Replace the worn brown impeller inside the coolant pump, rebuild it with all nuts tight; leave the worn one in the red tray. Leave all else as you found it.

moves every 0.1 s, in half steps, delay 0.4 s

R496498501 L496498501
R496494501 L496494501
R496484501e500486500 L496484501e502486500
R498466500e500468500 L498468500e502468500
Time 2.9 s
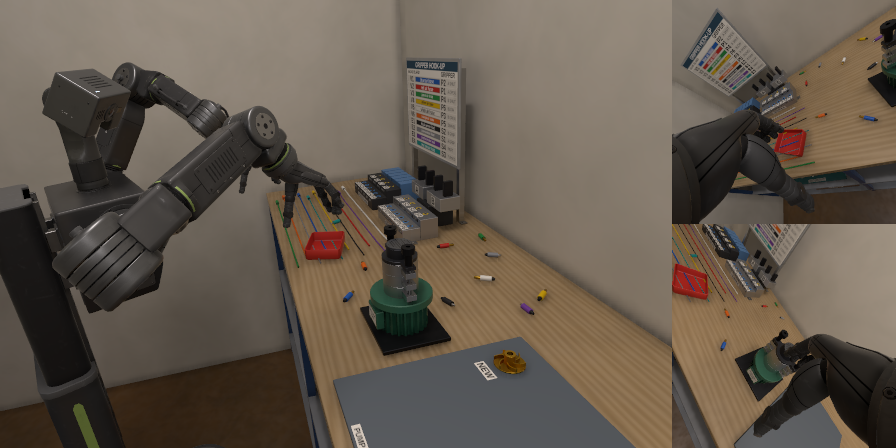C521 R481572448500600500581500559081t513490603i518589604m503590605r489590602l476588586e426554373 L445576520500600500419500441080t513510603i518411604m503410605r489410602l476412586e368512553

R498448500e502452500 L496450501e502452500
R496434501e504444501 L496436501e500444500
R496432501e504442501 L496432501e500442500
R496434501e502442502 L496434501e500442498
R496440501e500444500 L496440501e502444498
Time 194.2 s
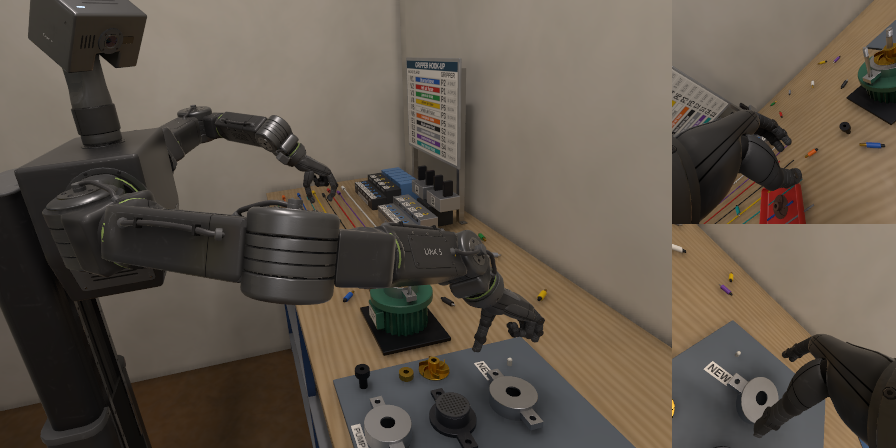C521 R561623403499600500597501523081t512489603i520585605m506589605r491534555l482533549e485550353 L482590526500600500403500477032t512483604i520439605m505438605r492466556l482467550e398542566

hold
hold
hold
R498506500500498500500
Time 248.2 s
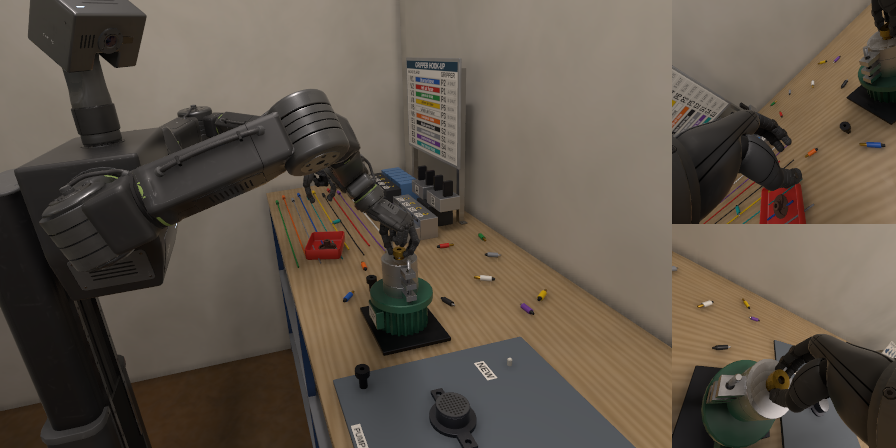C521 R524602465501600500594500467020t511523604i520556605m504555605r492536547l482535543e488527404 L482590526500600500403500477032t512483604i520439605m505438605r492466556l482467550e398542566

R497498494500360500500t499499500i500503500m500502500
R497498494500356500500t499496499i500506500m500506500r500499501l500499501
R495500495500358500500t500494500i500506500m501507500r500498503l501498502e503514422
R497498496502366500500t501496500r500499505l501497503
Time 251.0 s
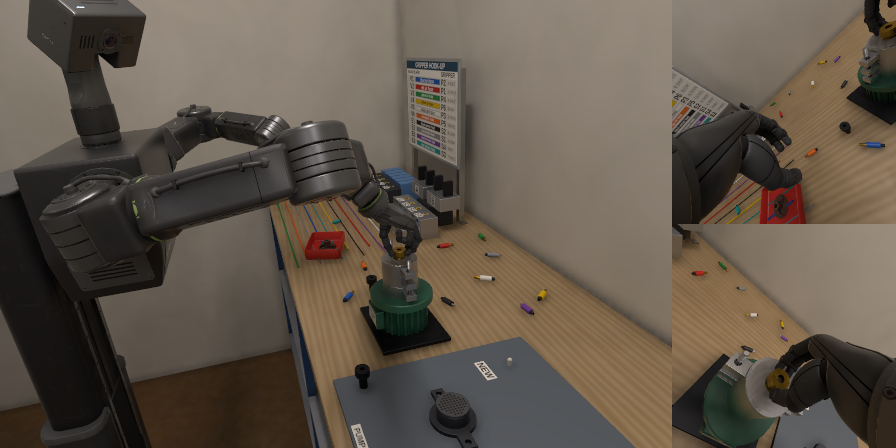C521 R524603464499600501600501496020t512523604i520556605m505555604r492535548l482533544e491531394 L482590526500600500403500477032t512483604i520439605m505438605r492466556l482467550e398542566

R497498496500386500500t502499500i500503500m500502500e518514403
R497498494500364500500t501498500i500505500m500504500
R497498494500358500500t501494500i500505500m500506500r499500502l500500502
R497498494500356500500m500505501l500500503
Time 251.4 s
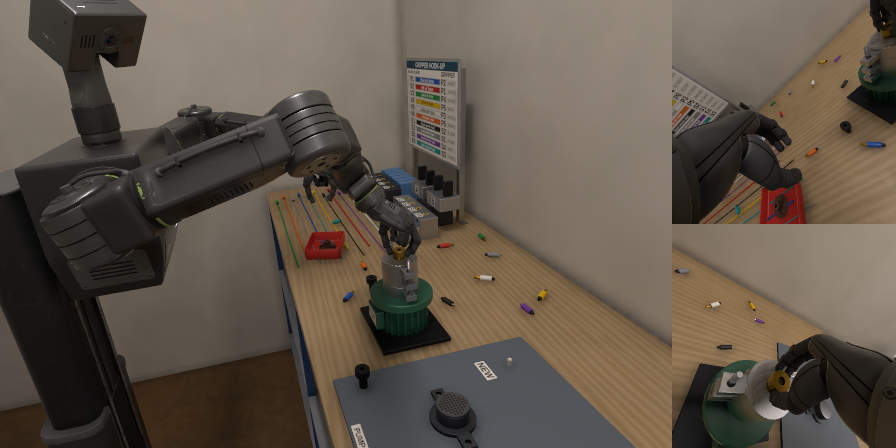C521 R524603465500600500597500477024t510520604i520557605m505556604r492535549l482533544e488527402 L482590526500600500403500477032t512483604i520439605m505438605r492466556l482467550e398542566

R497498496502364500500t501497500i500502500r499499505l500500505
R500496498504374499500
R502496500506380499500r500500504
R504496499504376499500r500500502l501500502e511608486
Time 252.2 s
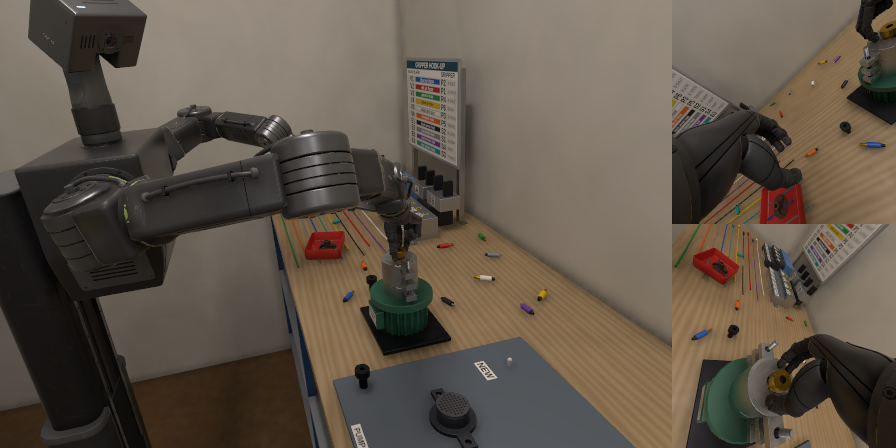C521 R524603464501600497526502597037t512515604i520564605m505563605r491534555l482533549e492539376 L482590526500600500403500477032t512483604i520439605m505438605r492466556l482467550e398542566

R492498500505456503500t501511497i499495498m500497498r500500498l500500498
R495498497502528500500t502518493i499493497m500494496e501492475
R497498494500586498500t502520493i499492498m500493497r500500497l501500498
R497498496500622498500t502518494i499491498m500492497l501500498e496440417
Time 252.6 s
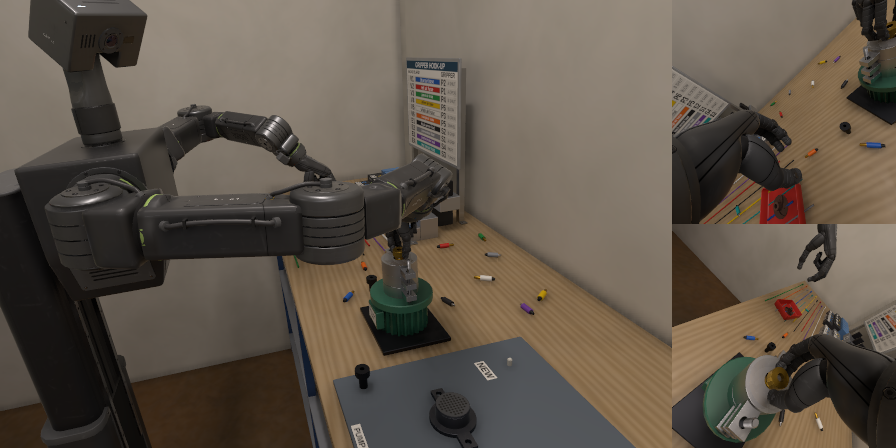C521 R525603464501600499459502591024t513522605i521559606m505557606r491534555l482533550e493551384 L482590526500600500403500477032t512483604i520439605m505438605r492466556l482467550e398542566

R496496499502632500500t502520493i498488497m500490497r500500498
R496496499504630499500r500500498l500500498
R496498499504622501500r500500498l500500498e490416492
R496498499504622501500t503521493i498490497r500500498e496454511
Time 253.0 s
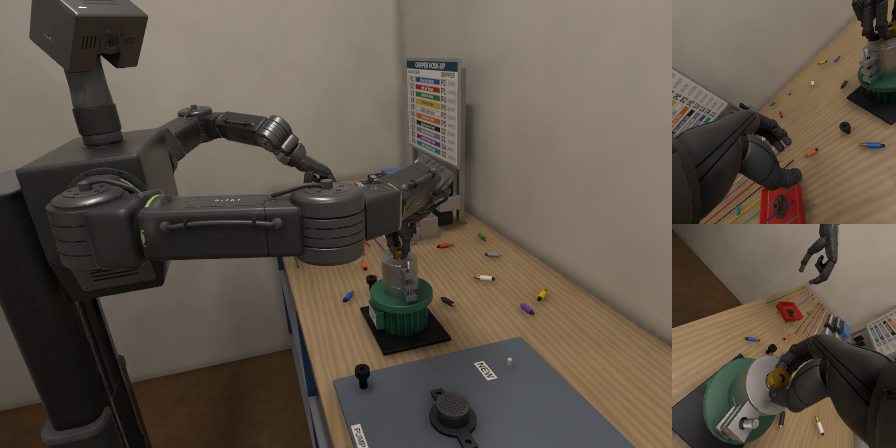C521 R525603464501600498482502598021t513524603i520558605m505556604r492533552l483533547e492549380 L482590526500600500403500477032t512483604i520439605m505438605r492466556l482467550e397542566

R496498499504628499500
R498498500504638497500r500501498l500501498
R500496500502644498500e503498577
R500498500502648498500e497484607
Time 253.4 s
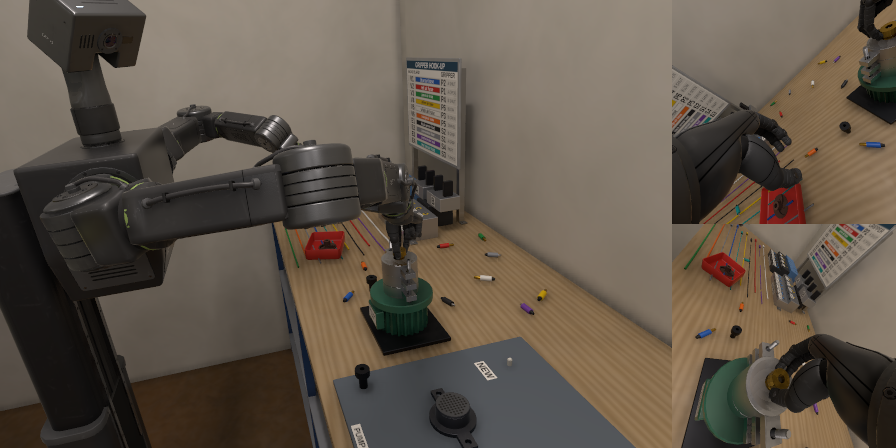C521 R524603464499600498551502586020t512524604i520556605m505556604r492533550l482533545e491536377 L482590526500600500403500477032t512483604i520439605m505438605r492466556l482467550e398542566

R500498500500648498500e484462634
R500498500497630496500t504521493r500501499l500501499e472450636
R500496498497588496500
R500496498
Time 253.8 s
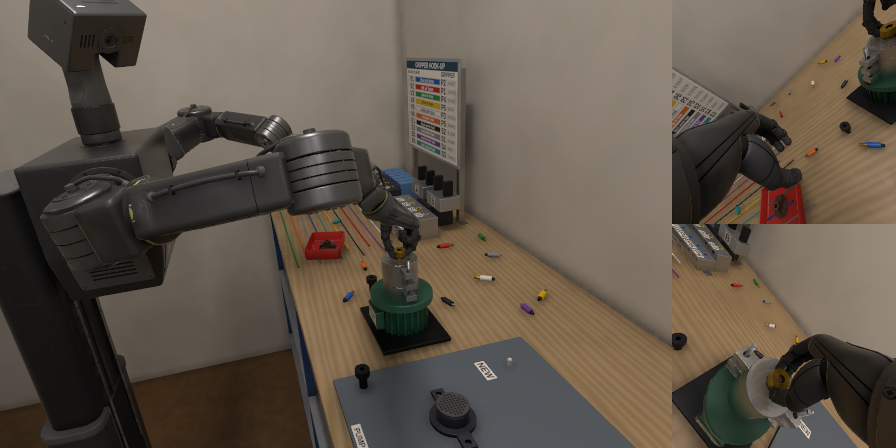C521 R524603464498600500597502525020t512523604i520556605m505555604r492534548l482534543e492534387 L482590526500600500403500477032t512483604i520439605m505438605r492466556l482467550e398542566

hold
R499498496500506500500t506522493r499501499
hold
hold
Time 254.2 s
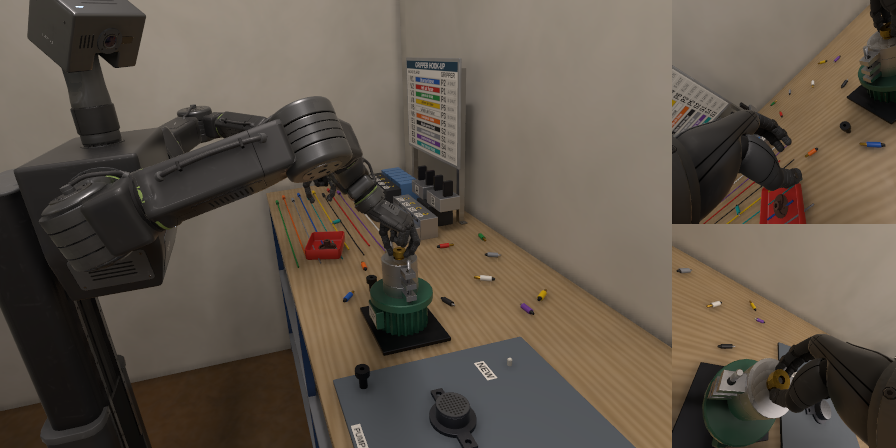C521 R524603465500600500595500470020t511523604i520556604m505555604r492535547l482535543e489529401 L482590526500600500403500477032t512483604i520439605m505438605r492466556l482467550e398542566

R500498498498498500500t504519493i499492498m500493497e497494505
R500498498498488500500t502508498i500497499m500497499e496486501
R500498498500450502500t500499500i500501500m500501500
R500498498500406502500t500499500e515502422
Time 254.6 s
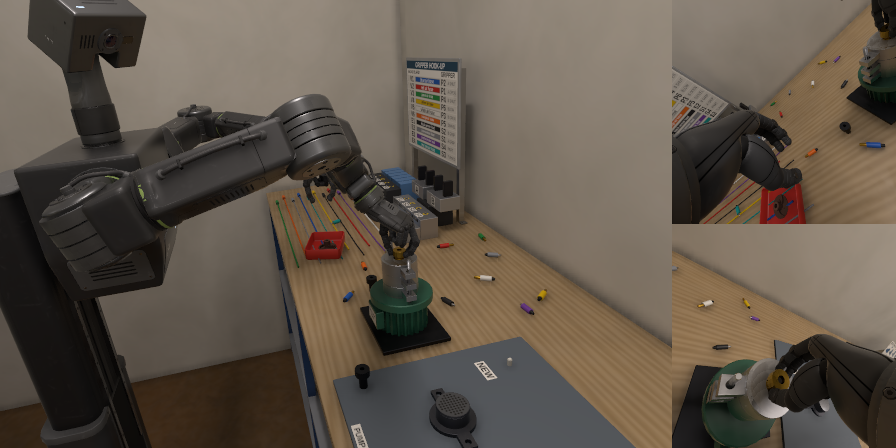C521 R524603464500600500594500466020t512523604i520556604m505555604r491536547l482535542e488528404 L482590526500600500403500477032t512483604i520439605m505438605r492466556l482467550e398542566

R500498498500374502500t500499500i500502500m500502500e521520388
R497498496500360500500t500499500i500503500m500502500
R497498494500356500500t500496500i500505500m500504500r500500501
R495498495502358500500t500494500i500506501m500506501l500500502e503516420
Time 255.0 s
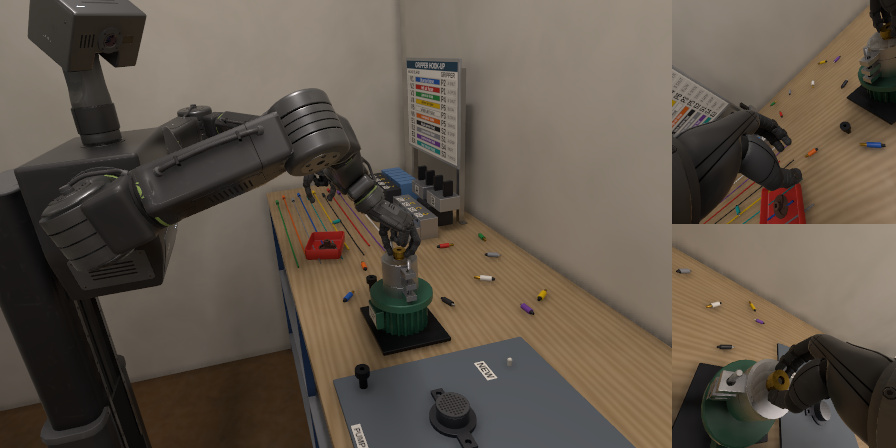C521 R524603465500600500598500480024t512520604i520556604m505556605r491536547l482535542e488526403 L482590526500600500403500477032t512483604i520439605m505438605r492466556l482467550e398542566

R497498496502366500500t500496500i500504501r500499505l501498503
R500496498504376499500m501503500r500499503l501498505
R502494502504380499500m501502500r500499505l500499503e512598469
R502496500504372501500r500499504l500500502
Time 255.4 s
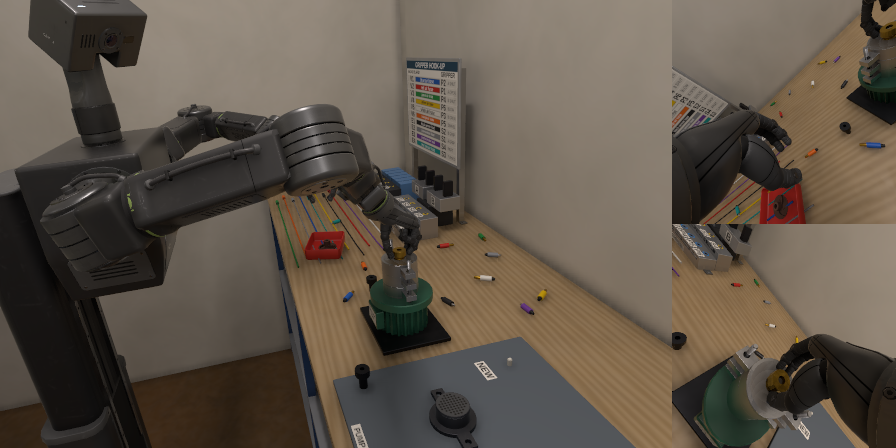C521 R524603464499600498579502562032t512516604i520562605m505560605r491536547l482535543e491529382 L482590526500600500403500477032t512483604i520439605m505438605r492466556l482467550e398542566

R502498498505362503500t501506500i500495500m500495500r500499504l500500503
R499498496505354505500t501511500i500489500m500489500
R494496499507370505500t501505500i500498500m500498500
R492496500507416505500t501511497i499494498m500496498r500501499l501500499
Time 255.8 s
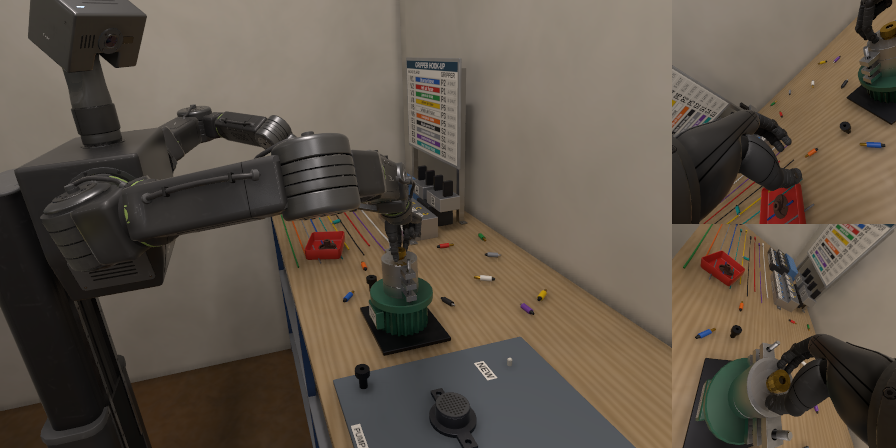C521 R524603465501600497530503596037t512514604i520564605m505564605r491534552l482533547e491535377 L482590526500600500403500477032t512483604i520439605m505438605r492466556l482467550e398542566

R493498497504478501500t501517495i499491497m499494497r500500497l501500498e500506518
R495498497500548500500t502520493i499489497m499491497
R497498496500600498500t502522492i499489497m500492497r500500498l501500498e501458424
R497498496500626500500i498488497m500492498r500500498l501500498
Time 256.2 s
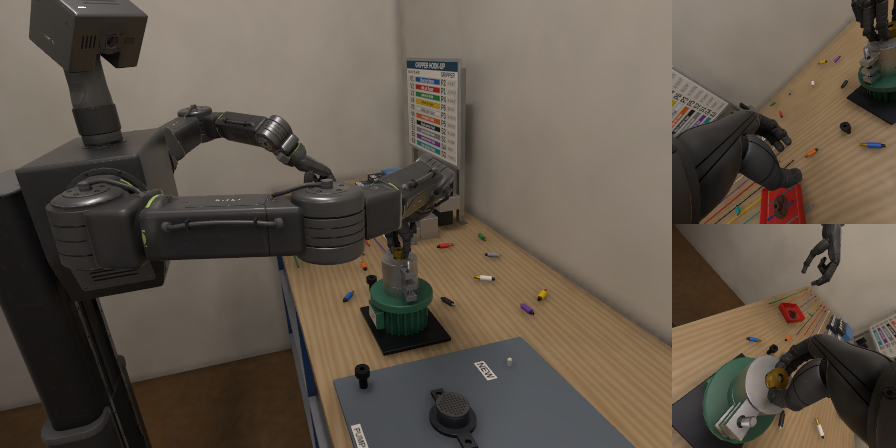C521 R525603465500600499455501590025t513522604i520559606m505558605r491533555l482533550e493552385 L482590526500600500403500477032t512483604i520439605m505438605r492466556l482467550e398542566

R495498497502632500500t503521493i498487497m500492497r500500498
R496498499504628499500m500491497r500500498l500500498
R494498499504622499500r500500498l500500498e492424500
R496498499504622499500e497460515
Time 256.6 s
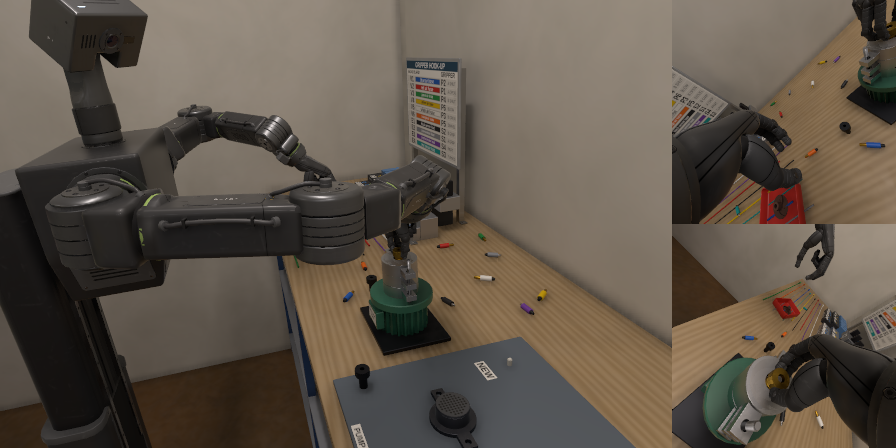C521 R525603464501600498479502598020t512524604i520557605m505556604r491534552l483533547e493551383 L482590526500600500403500477032t512483604i520439605m505438605r492466556l482467550e398542566

R496498499504630499500t505521492r500501498l500501499
R498498500504640497500
R498498500504646497500e501492589
R498498500502648498500e493476618
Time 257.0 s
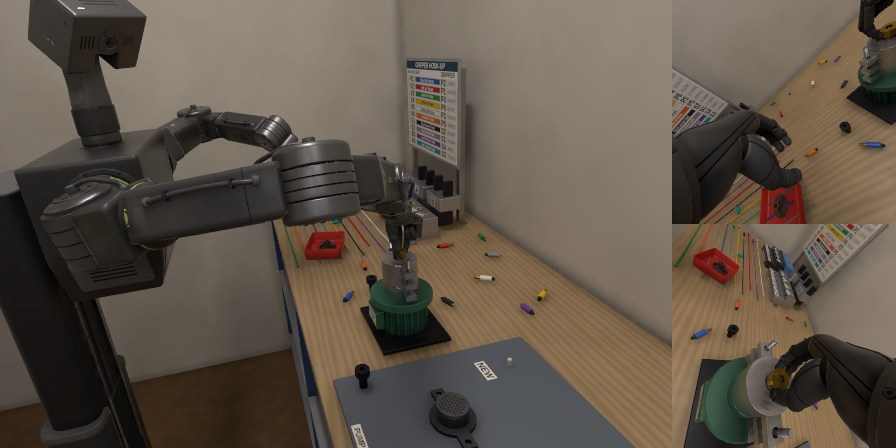C521 R524603464500600498549502587020t511524604i521557605m505555604r492533550l482533545e491536377 L482590526500600500403500477032t512483604i520439605m505438605r492466556l482467550e398542566

R498498500500646498500t505521493i498489497m499492497r500501499l500501499e477452643
R500498500497616496500t503510498i499495499m500496499e472454626
Rt500501500i500501500m500501500r500499500l500499500
R500498498498502498500t501500500i500502500r500499501l500499501
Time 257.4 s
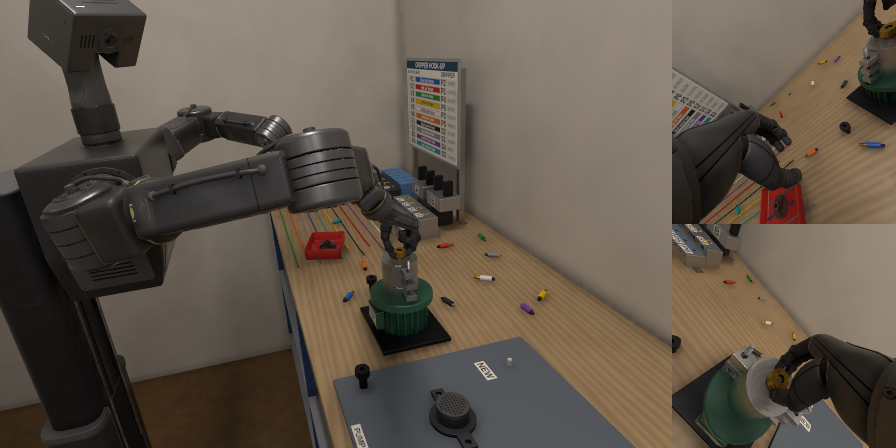C521 R524603464498600501598501519020t512524604i521556605m506555604r492534549l482534544e491533388 L482590526500600500403500477032t512483604i520439605m505438605r492466556l482467550e398542566

R500498498500436500500t502499500i500503500m500502500
R499498496500388500500i500503500m500502500e516508407
R497498496500364500500t501498499i500504500m500503500
R495498495500358500500t501494499i500505500m500506500r500500502l500500501
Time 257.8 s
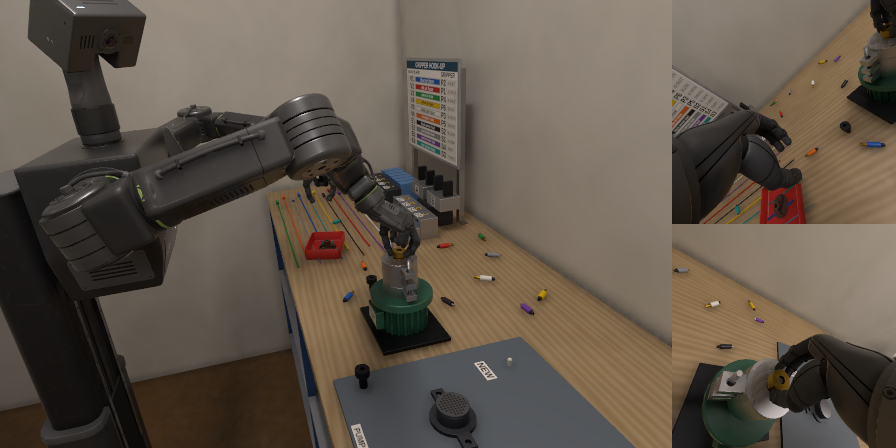C521 R524603465500600500596500471023t510521604i520557605m505556604r492534548l482534543e489528402 L482590526500600500403500477032t512483604i520439605m505438605r492466556l482467550e398542566

R495500495500356500500t500494500e503512414
R497498496502362500500t500496501m500504501r500501504l501499504
R500496498504372499500t500499501r500500503
R502494500504380499500r500500503l500500503e510584455
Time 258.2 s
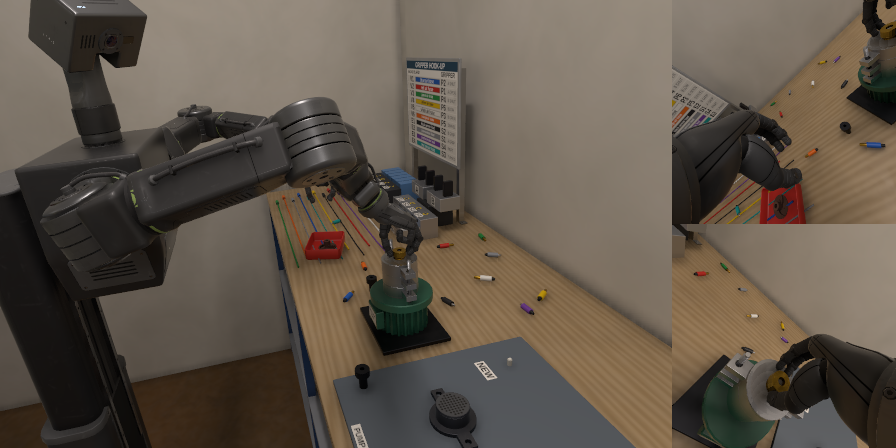C521 R524603465499600499593501537031t512518604i520562605m505560604r492534549l482534544e490528387 L482590526500600500403500477032t512483604i520439605m505438605r492466556l482467550e398542566

R504494499504376499500l500500502e513634473
R502498498504366501500t500504500i500498500m500497500r500500502l500500502
R499500494505358503500t500509500i500492500m500492500
R497498496505358505500t500507500m500493500
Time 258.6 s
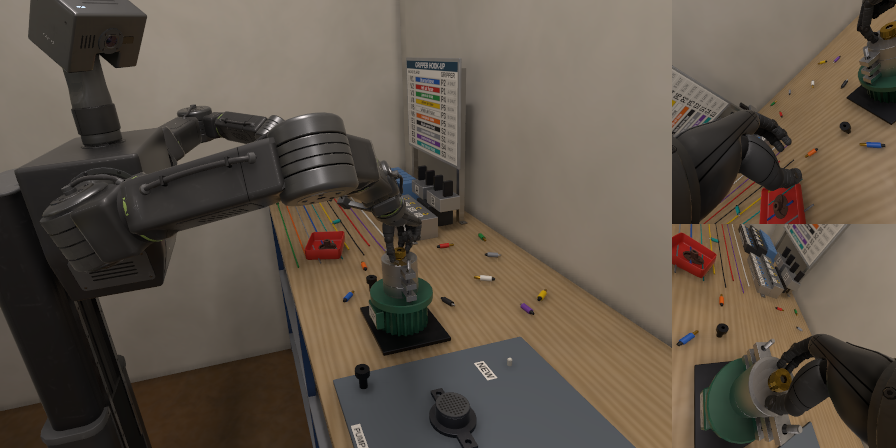C521 R524603465500600498543502590038t512514605i520564605m505564605r492534553l482533548e491533378 L482590526500600500403500477032t512483604i520439605m505438605r492466556l482467550e398542566

R492496500507396505500t501508499i499496500m500497499
R492496500505448503500t501513496i498493498m500495497r500500498l500500498e499514549
R493498497502522502500t502520493i498490497m500491496l501500498e500492480
R495498497500582500500t502521492r500500497
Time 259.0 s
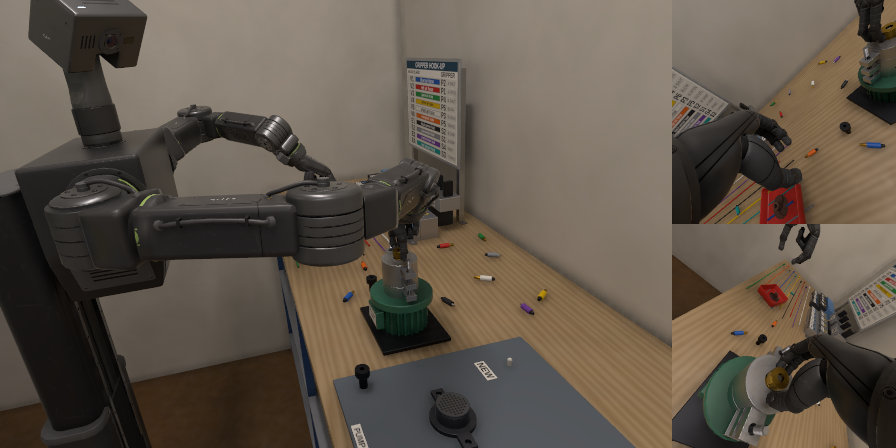C521 R525603464501600497479503598028t512519605i521560606m505559606r492534555l482533550e492549379 L482590526500600500403500477032t512483604i520439605m505438605r492466556l482467550e398542566

R497498496500620500500t503522492i499490497m499491497l501500498
R495496497502636500500i499489497m499490497r500500498e494424430
R496496499504636499500r500500498l500500498
R494498499504628501500r500500498l500500498e493420485
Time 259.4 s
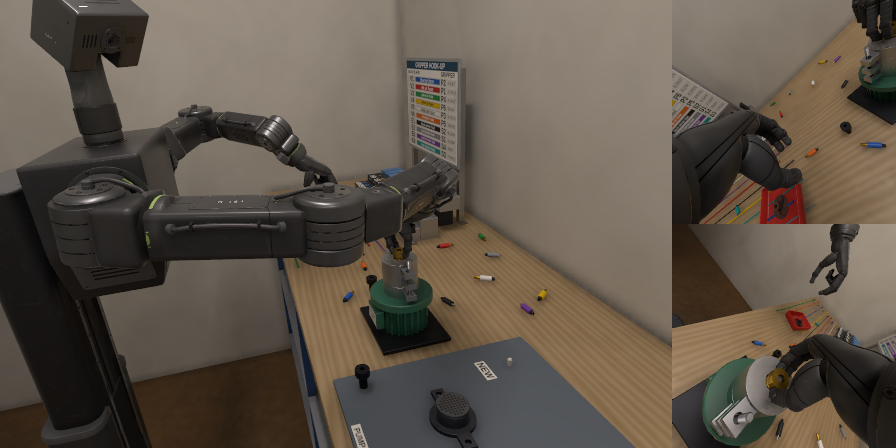C521 R525603464500600499463501593020t512524604i519557605m505556604r492534553l483533548e493552384 L482590526500600500403500477032t512483604i520439605m505438605r492466556l482467550e398542566

R494498499504626501500e498454509
R496498501504632499500r500500498l500500498
R496496501504640497500e503488558
R498496502503646495500e501482587
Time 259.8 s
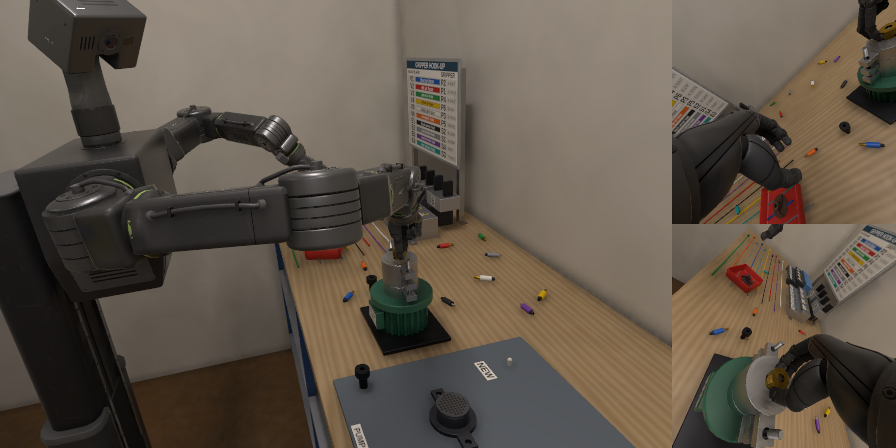C521 R525603464501600498529502596020t512524604i520557605m504555604r492534551l483533546e492543376 L482590526500600500403500477032t512483604i520439605m505438605r492466556l482467550e397542566

R498498502501648496500r499501499l500501499e492462616
R498498502499648496500e478440645
R500496502499628496500e468438639
R500496500499584496500t506521492r500501499l500501499
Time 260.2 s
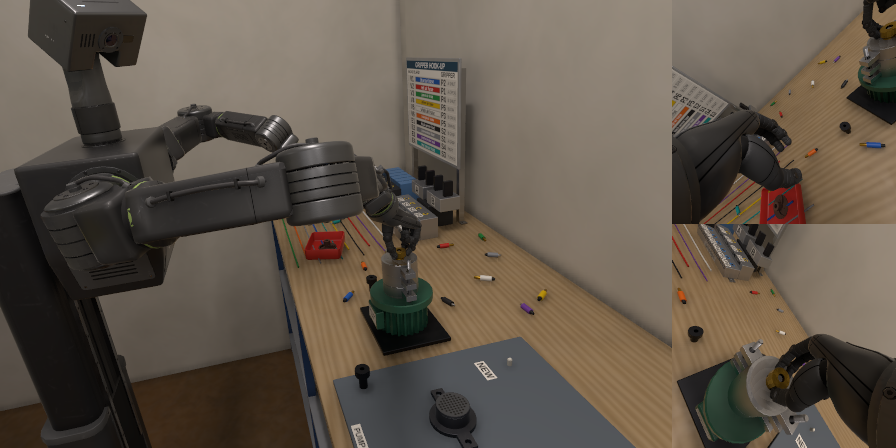C521 R524603464498600499586502551019t511524604i520557605m504555604r492534549l482533544e492537379 L482590526500600500403500477032t512483604i520439605m505438605r492466556l482467550e398542566

hold
hold
hold
hold
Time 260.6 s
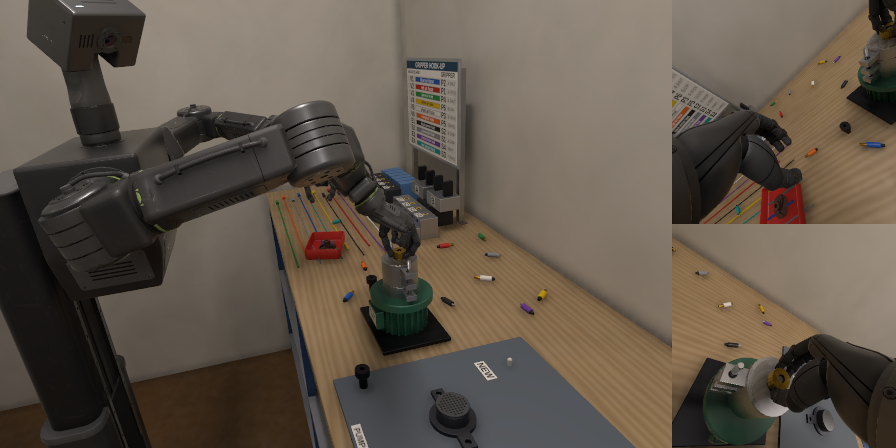C521 R524603464499600500597501477019t510524604i520556605m504555604r491535548l482534543e490529398 L482590526500600500403500477032t512483604i520439605m505438605r492466556l482467550e398542566

R502496500500498500500t505518495i499492498m501494498r500501499
R502496500500490500500t502507498i499497499m500498499r500501500
R502496500500458500500t500499500i500501500m500501500r500499500e503490473
R500498500500422500500r500499500e512498436
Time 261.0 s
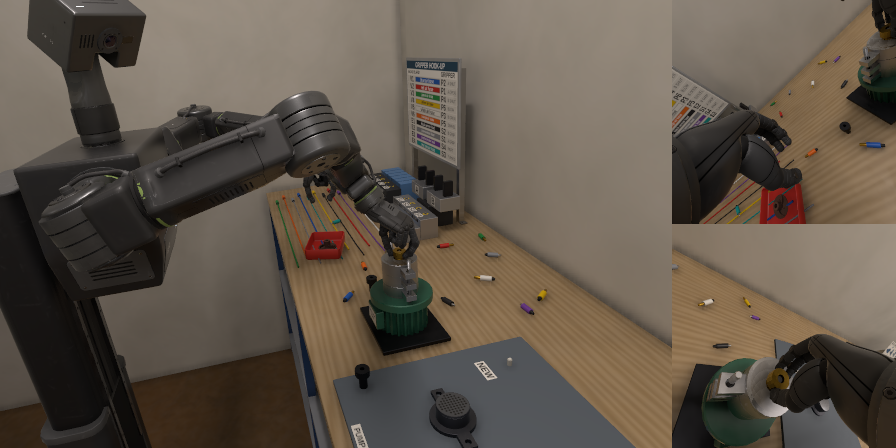C521 R524603464500600500594500467019t511523604i520556605m504554604r492535547l482535543e488527404 L482590526500600500403500477032t512483604i520439605m505438605r492466556l482467550e398542566

R500498498500394500500t500499500i500502500m500502500
R497498496502380500500i500503500m500502500
R497498494502376500500t500496500i500506500m500505500r500500501l500500501
R497498496502376500500t501494500m500506500
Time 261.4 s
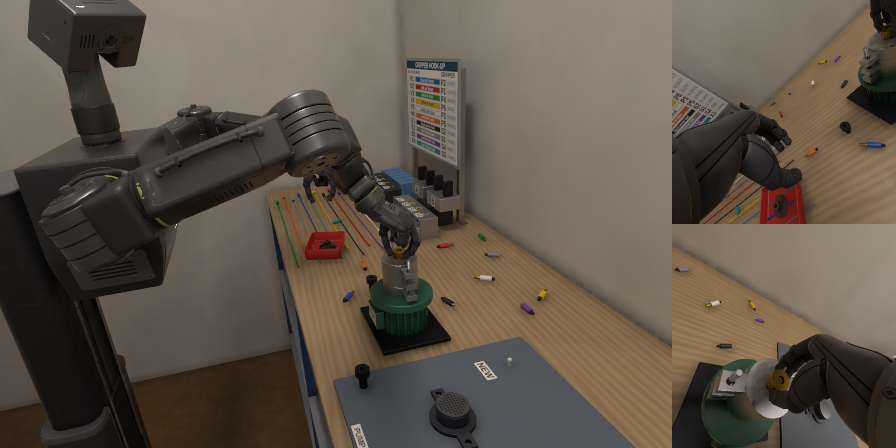C521 R524603465500600500598500478023t511521604i520557605m504556604r492535547l482535543e488527403 L482590526500600500403500477032t512483604i520439605m505438605r492466556l482467550e398542566

R497498496502378500500m501505500r500499505l500499504
R498498498502382502500t501497500r500499504l500499503
R500496500504386499500t501500500i500501500l501499505
R502494500504388499500t501501500r500500504e511590465
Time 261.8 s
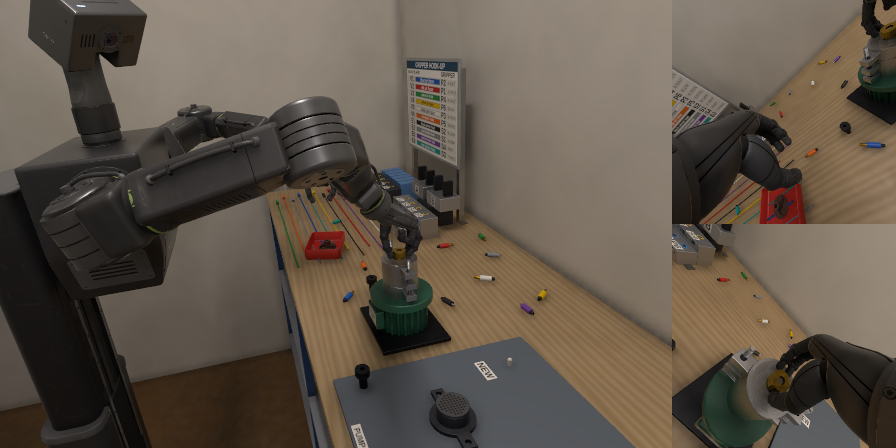C521 R524603464499600499591501542030t511518604i520561605m504560605r492535548l482535543e490527388 L482590526500600500403500477032t512483604i520439605m505438605r492466556l482467550e398542566

R502496498504386499500t500507500i500494500m500495500l501499503
R501498496504382501500t500512500i500489500m500489500l500500502
R497498496507402503500t500504500i500496500m500497500
R496498499507442503500t501506499i499498500m500499500l500500499
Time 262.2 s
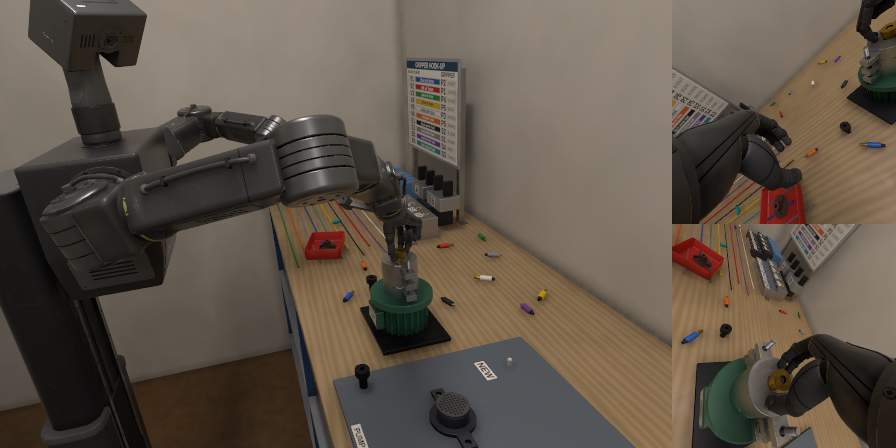C521 R524603465500600498539502592037t512515604i520564605m505563605r492534553l482533548e491534378 L482590526500600500403500477032t512483604i520439605m505438605r492466556l482467550e398542566

R496498499504500501500t501514496i499494498m500496498r500500498l500500498
R497498496500558498500t502522492i499490497m500491496e498462480
R497498496500594498500t502519494i499493498m500493498r500500498l501500498
R496498499500610500500t503519493i498491497m499493497r500500498l501501498e491398498
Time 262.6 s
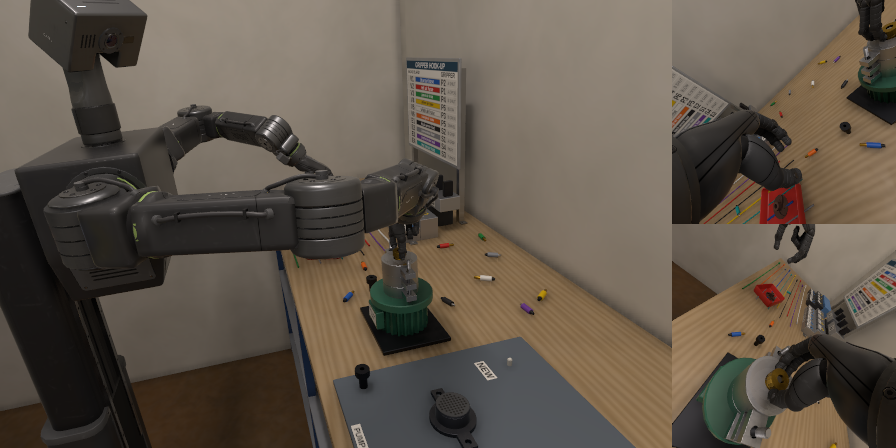C521 R525603464500600499488501599024t513521604i520558605m505558605r492534555l482533550e492547378 L482590526500600500403500477032t512483604i520439605m505438605r492466556l482467550e398542566

R496498499502612500500r500500498e491408514
R496498499502612502500t503521493i498488497m499490497r500500498l500500498
R498498500504616499500i499488497m500490497r500500498l500500498
R498496500504620497500
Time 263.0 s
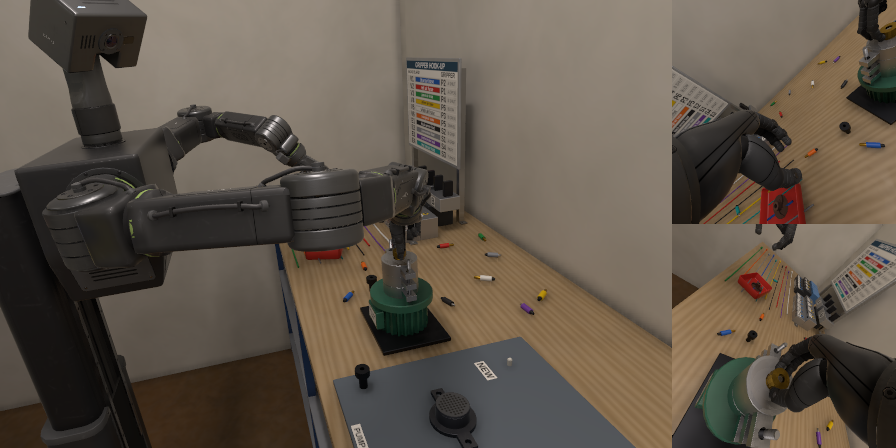C521 R525603464500600498517501599020t512524604i520557605m506556604r492534553l482533548e492544376 L482590526500600500403500477032t512483604i520439605m505438605r492466556l482467550e397542566

R500496500502624498500r500500498l500500498
R500498500502624498500e499496586
R500498500500624498500
R498498500498624498500t504523492r500501499l500501499e486488613
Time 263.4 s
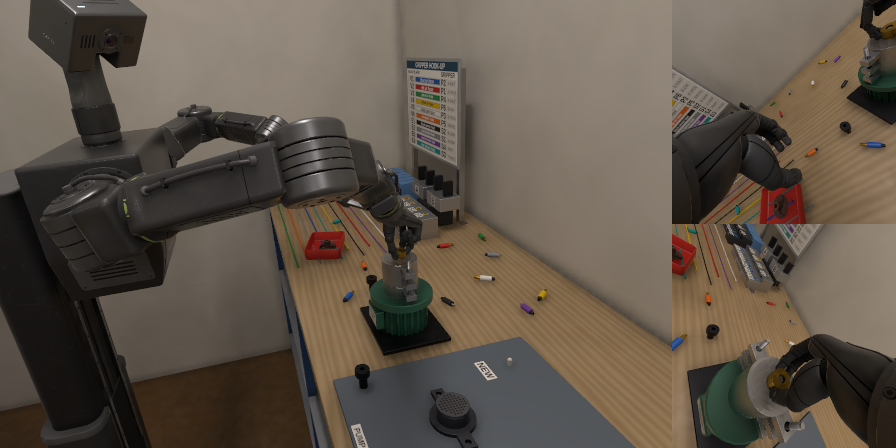C521 R524603464499600499578501563020t511524604i520556605m505556604r492534550l482534545e491531381 L482590526500600500403500477032t512483604i520439605m505438605r492466556l482467550e398542566

R498498498498610498500t503514496i499494498m500495498e477476609
Rt501503500i500499500m500499500r500500501l500500501
R500498498498520498500t500499500i500501500m500501500r500499501l500499501
R500498498500460498500t501499500i500502500m500501500
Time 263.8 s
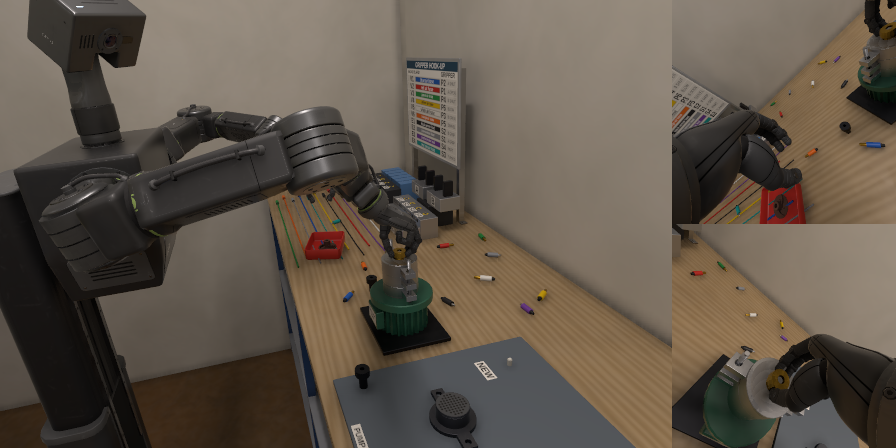C521 R524603464499600501600501507020t511523604i520555605m505555604r492534549l482533544e491530390 L482590526500600500403500477032t512483604i520439605m505438605r492466556l482467550e398542566

R497498496500416500500t501499500i500503500m500502500e513502430
R497498496500390500500t501499500i500503500m500503500
R497498496500380500500t501494499i500506500m500506500r500500501l500500501
R497498496500376500500t501494499r500500502l501499502
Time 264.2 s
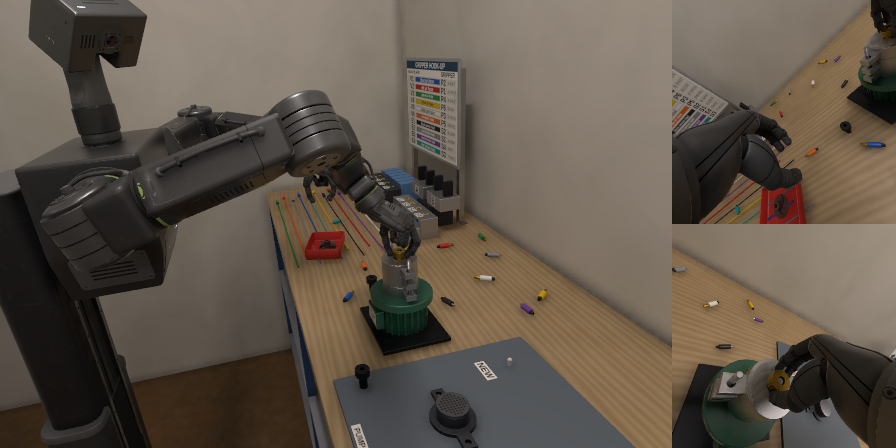C521 R524603465500600500596500472024t510520604i520556605m505556605r492534549l482533544e488527403 L482590526500600500403500477032t512483604i520439605m505438605r492466556l482467550e398542566

R497498496500376500500t501496500m500504500r499501504l501500504
R497498496500380500500m500502501
R499498496502384500500r500500503
R502496498504388499500r500500502l500500502
